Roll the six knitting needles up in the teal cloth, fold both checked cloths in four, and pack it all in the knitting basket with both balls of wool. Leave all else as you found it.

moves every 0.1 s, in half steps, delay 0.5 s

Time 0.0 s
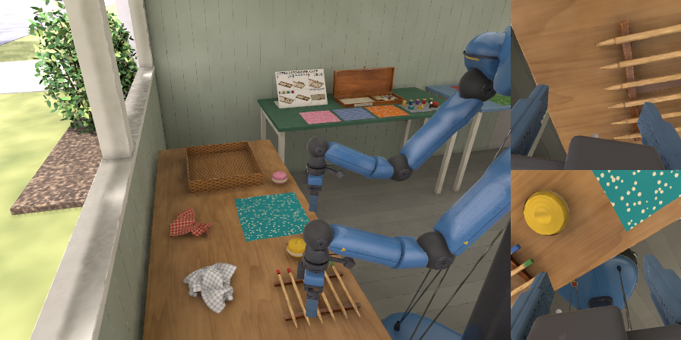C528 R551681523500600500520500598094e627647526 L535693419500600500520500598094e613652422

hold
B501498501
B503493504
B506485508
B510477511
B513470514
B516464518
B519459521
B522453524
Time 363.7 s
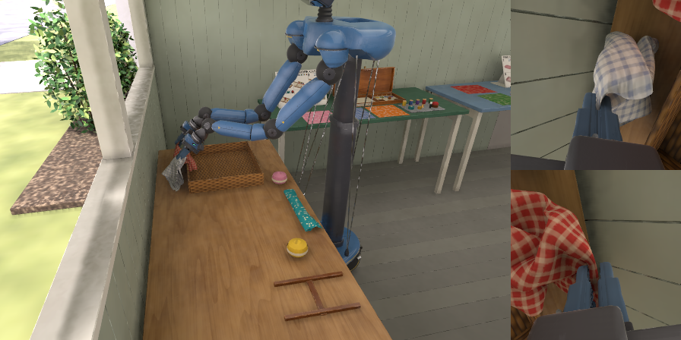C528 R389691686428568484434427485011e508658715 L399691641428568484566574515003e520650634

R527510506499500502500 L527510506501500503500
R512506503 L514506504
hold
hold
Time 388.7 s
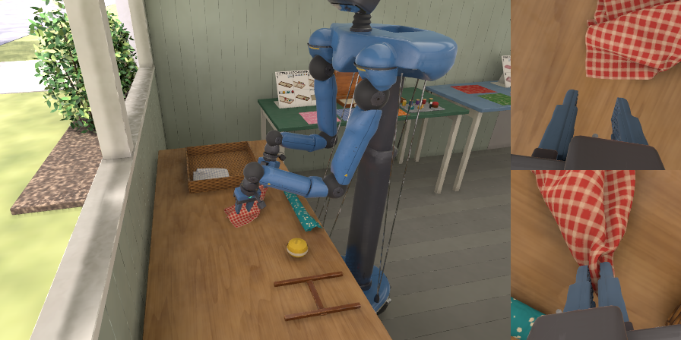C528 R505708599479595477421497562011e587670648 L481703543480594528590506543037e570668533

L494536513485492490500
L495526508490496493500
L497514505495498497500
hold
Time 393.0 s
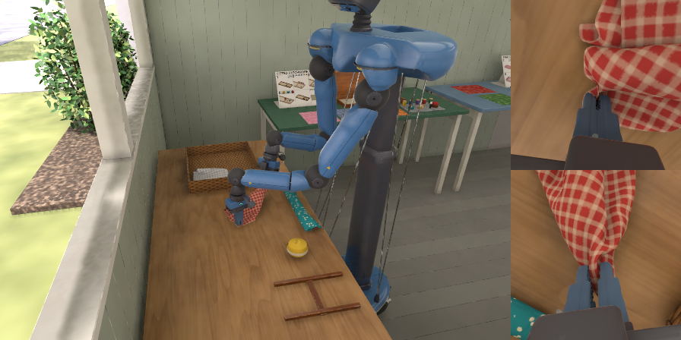C528 R506708599479595477421497561011e587670648 L477726552500600500584500553002e556662541

hold
R496492500 L501490498500498500505
R491484499499500502500 L502476497499496502500
R488478497 L500462496500494504500
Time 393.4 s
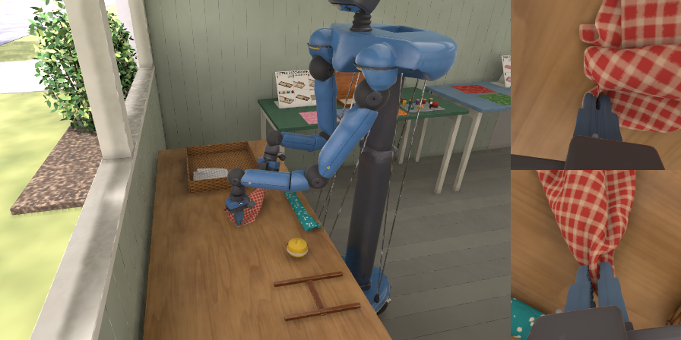C528 R506708599479595477421497561011e587670648 L477726552500600500584500553002e556662541

R486474496501500503500 L500452496498494506500
R483470496500500504500 L500446493498494506500
R483468496498500506500 L501446491498492506500
R481466497501498506500 L499448490499490509500
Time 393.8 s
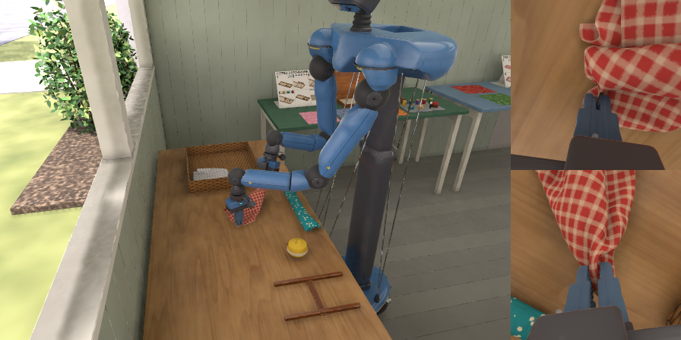C528 R505707599479595477421497561011e586670648 L477726552500600500584500554002e556663541

R479466496503494507500 L500448488498490511500
R475462494503490509500 L500446486500490512500
R475462494505488510500 L499444483500488512500
R473460494507488512500 L499444480499486513500
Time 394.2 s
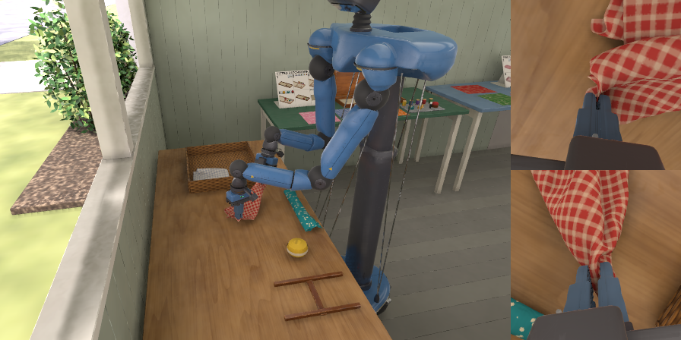C528 R502702598477594477421496561011e583670646 L477716551495600499582504558002e559664540

R471458493509486513500 L499442480499484516500
R469458492507484514500 L500444481500484514500
R468458494507486514500 L500444481500486514500
R464456493510486514500 L501442484500486514500
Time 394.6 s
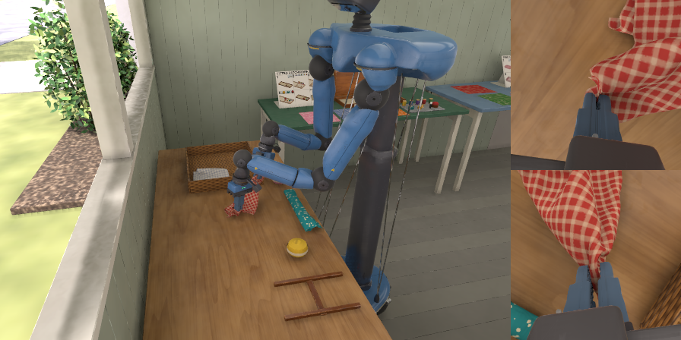C528 R497694597472593477419491558011e579671644 L477704548487599498576511564002e562665539

R462454492514484511500 L501440484502484516500
R457450489517482514500 L501438484504482517500
R454450487519482515500 L503436485504482517500
R455452488517484514500 L503438485504482517500
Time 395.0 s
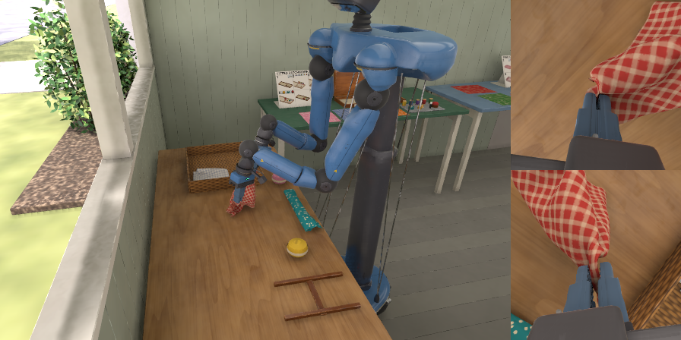C528 R491685595466591478415479548011e572671640 L477691544476597495567520572002e564666538

R459454490516484513500 L503446488502484516500
R467462493512488510500 L504456491501488513500
R477474495510492507500 L502468494502492508500
R488488497 L502484497
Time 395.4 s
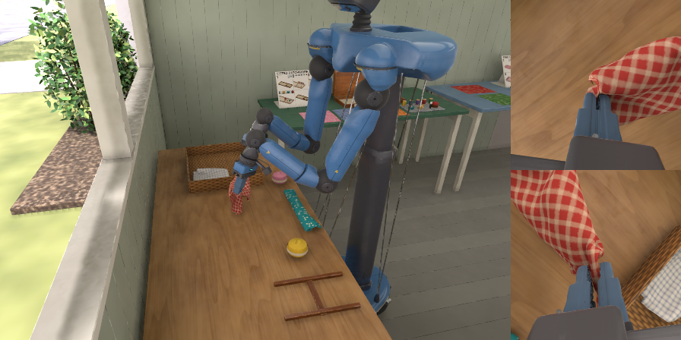C528 R482674593459590483412466534011e561671635 L477677540465594493554526580002e564666538

R496496500501498503500
L500500500
hold
hold
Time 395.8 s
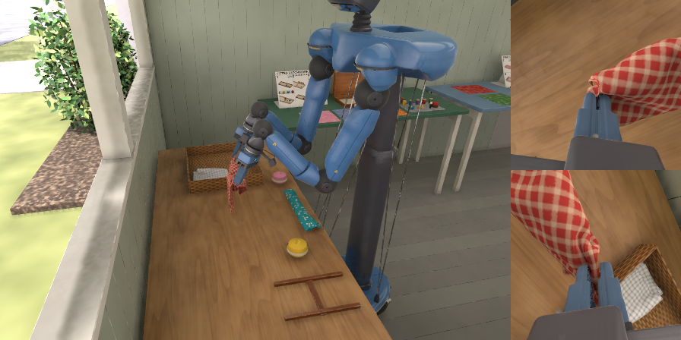C528 R473665591452587488413455519011e551668628 L478665537456589490541530586002e564666538

hold
hold
hold
hold
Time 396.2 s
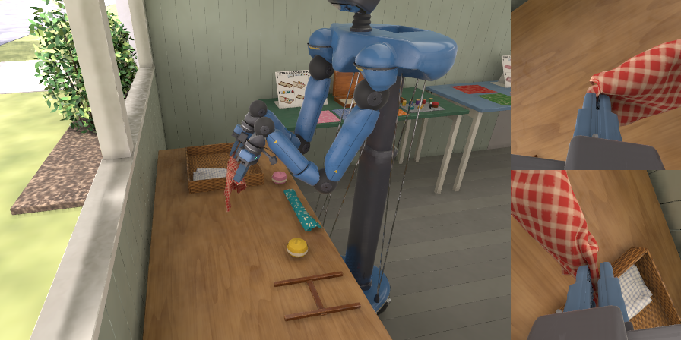C528 R471663591451586489413453516011e550668627 L478663537455589490540530587002e563666538

hold
hold
hold
hold
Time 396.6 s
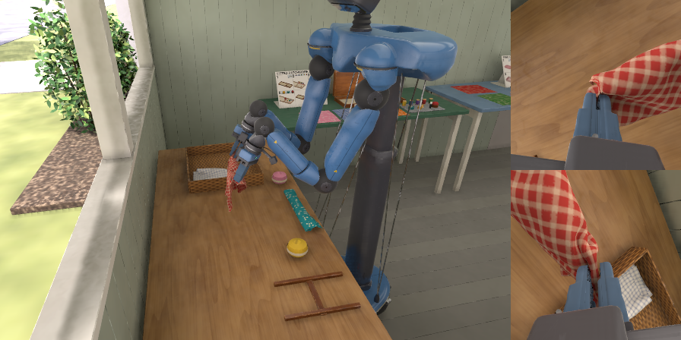C528 R471663591451586489413453516011e550668627 L478663537455589490540530587002e563665538

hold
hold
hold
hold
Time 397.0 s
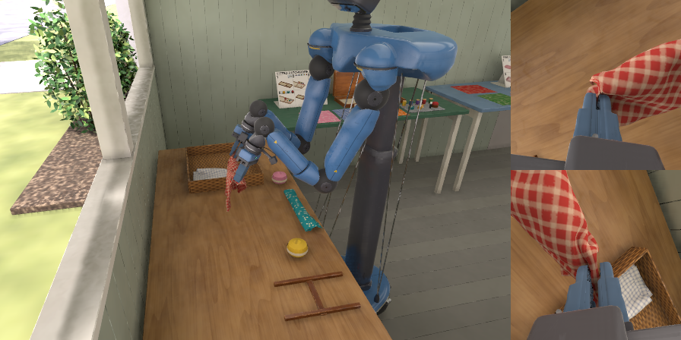C528 R471663591451586489413453516011e550668627 L478663537455589490540530587002e563665538

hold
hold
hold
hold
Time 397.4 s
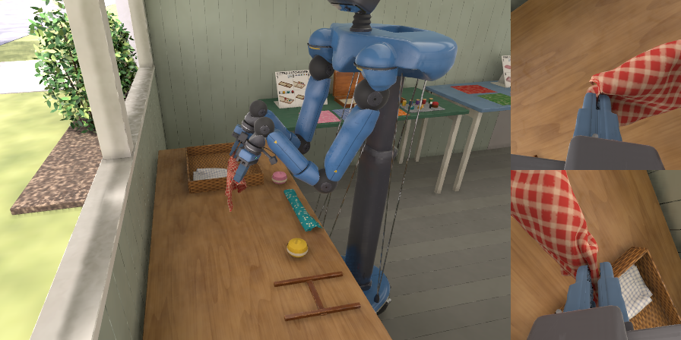C528 R471663591451586489413453516011e550668627 L478663537455589490540530587002e563665538

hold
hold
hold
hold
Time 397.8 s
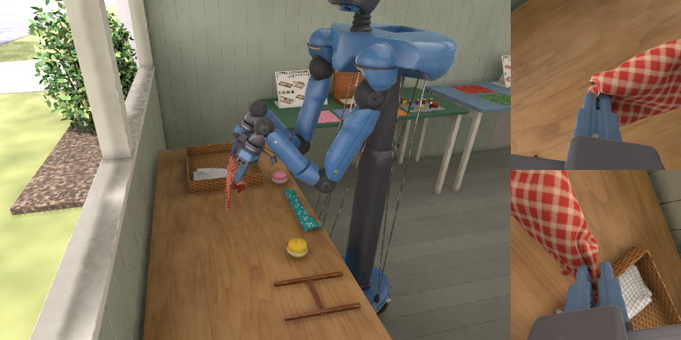C528 R471663591451586489413453516011e550668627 L478663537455589490540530587002e563665538

R509506501 L509506501
R518514502 L518514502
R525522502 L524522504
R529528502 L528526504
R529530502 L531528503
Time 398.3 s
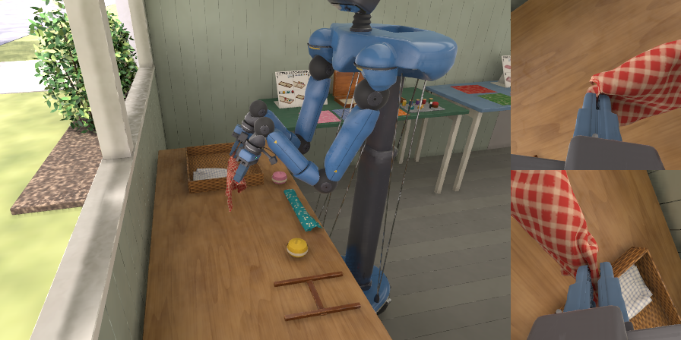C528 R471663591451586489413453516011e550668627 L478663537455589490540530587002e563665538

R531528503 L532530502
R531528503501500498500 L529530502500498500500
R529528502 L529528502
R532528502499500497500 L531528503501500498500
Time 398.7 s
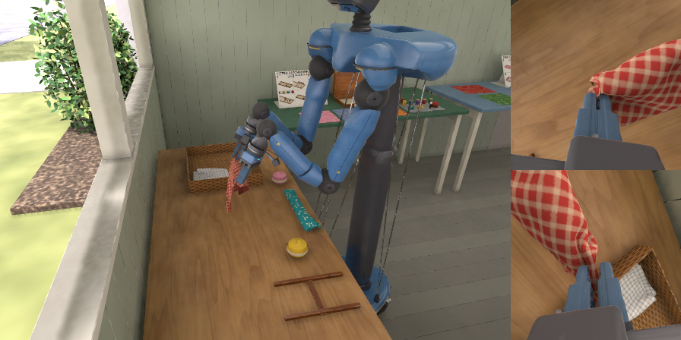C528 R475666591451586489413453516011e554669629 L481666537455589490540530587002e568667538

R534528503499500497500 L534528503
R534528503500500496500 L534526503499500497500
R536528504 L536528504500500496500
R536528504500500496500 L536528504500500496500
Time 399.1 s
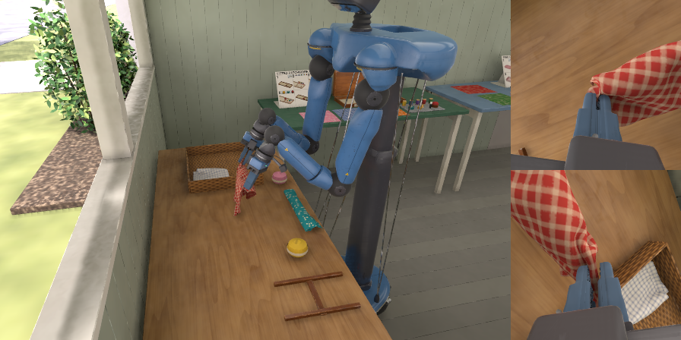C528 R481673592451587489413453516011e562671634 L488673538455588490539530587002e578670537

R536530504502500494500 L534528503500500496500
R533530504 L534530503502500494500
R533530504500500496500 L536532504502500494500
R537532505502500494500 L539532506502500494500
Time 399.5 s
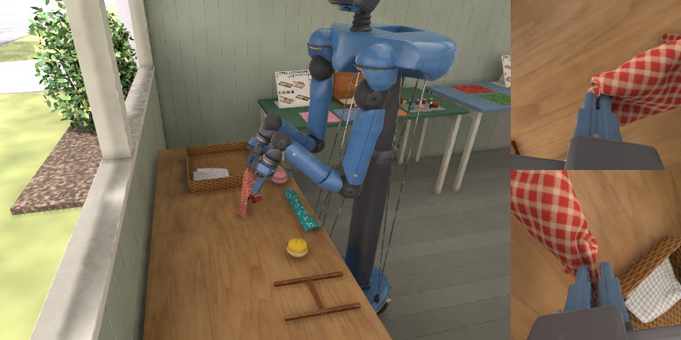C528 R489679592453588490412455516011e570671639 L495679539456589490539529587002e587671536

R540536504502500494500 L541536507502500494500
R540540504501500491500 L542538505502500494500
R539540506501500491500 L544540505503500492500
R539538506503498492500 L542540505503500492500
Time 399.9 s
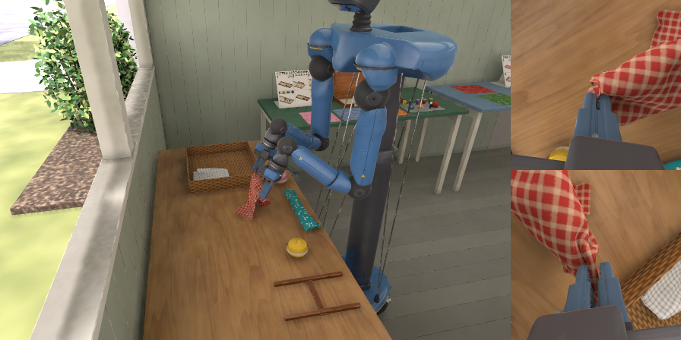C528 R496686593456589490411457516011e576671644 L503686539459591491541527587002e596671535

R534534506503500492500 L539536506501500491500
R528528504500500493500 L531526503502500494500
R519520503 L522518502500500496500
R509510501501500498500 L512510500
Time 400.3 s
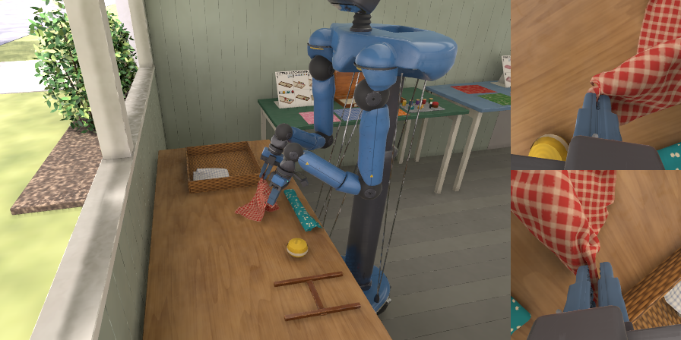C528 R505694594461592491409462516011e582670650 L512694541463593492542524588002e606671533

R504504500501500498500
L500500500
hold
R500498500
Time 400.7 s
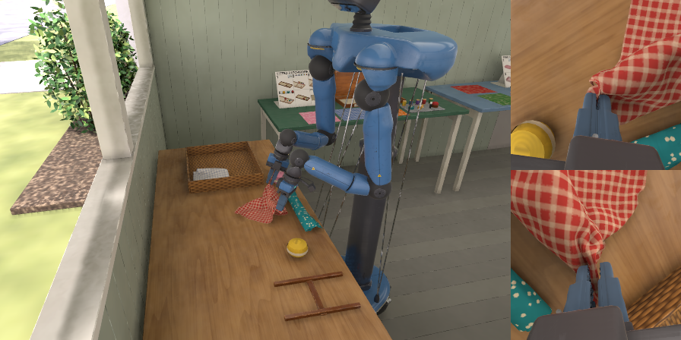C528 R513702596466594492407467515011e586669655 L520701542469595493543521588002e614669531

hold
hold
R500500500500500500526
hold
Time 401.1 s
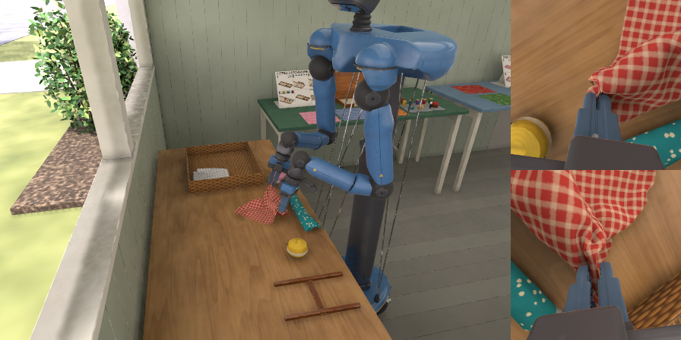C528 R514703596467594493406468515011e586669656 L522703542470595493543520588002e615669531

hold
hold
L500500500
hold
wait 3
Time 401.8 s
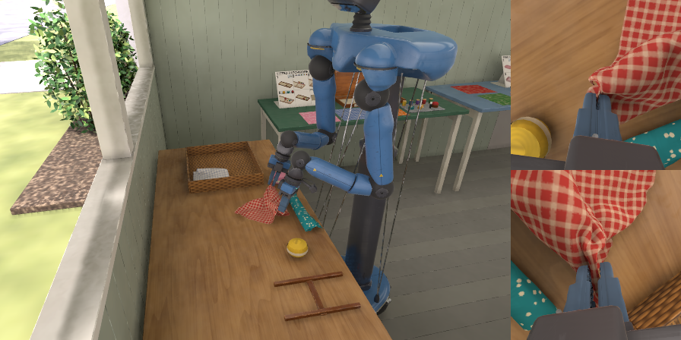C528 R514703596467594493406468515016e586669656 L522703542470595493543520588002e615669531

hold
hold
hold
R491484499503492499500
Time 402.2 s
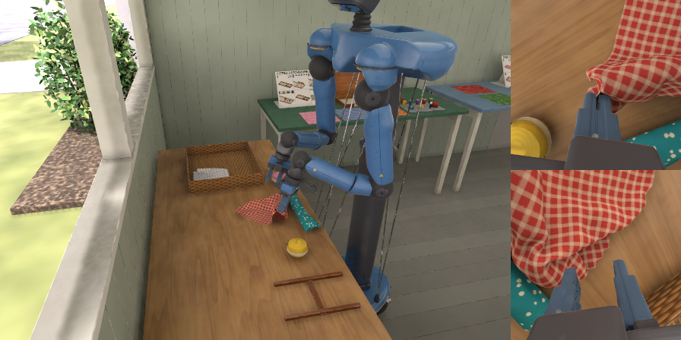C528 R514703596467594493406468515037e586669656 L522703542470595493543520588002e615669531

R479468499506484499504
R471464498507480497500
R467470496509476497500
R465484492509476497500
R465498487509476494500
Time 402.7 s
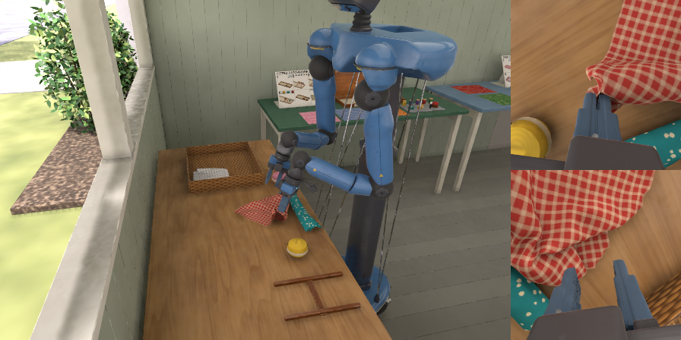C528 R514703596467594493406468515037e586669656 L522703542470595493543520588002e615669531

R466504483509474494500
R464504479509472494500
R463506476507472493500
R460508474507472493500
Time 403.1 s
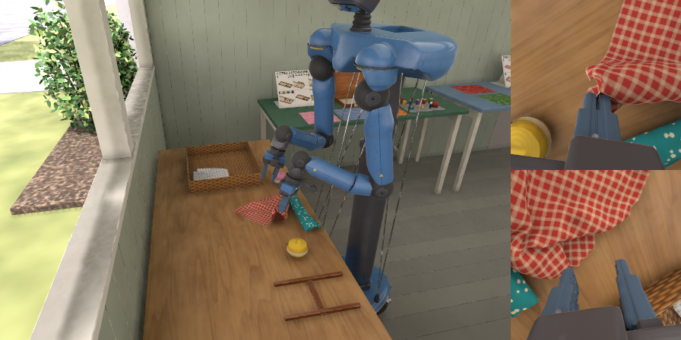C528 R508696595470595493405469498041e581670649 L522703542470595493543520588002e615669531

R461510472510470492500
R464510472510470492500
R466512471507472493500
R470514473507472493500
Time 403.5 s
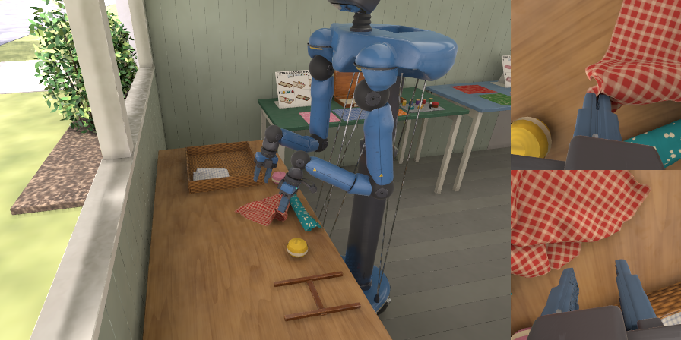C528 R500697591476597494406475477041e572671641 L522703542470595493543520588002e615669531

R470520473506470494500
R470528473504470493500
R471538472504468491500
R472546470504466491500
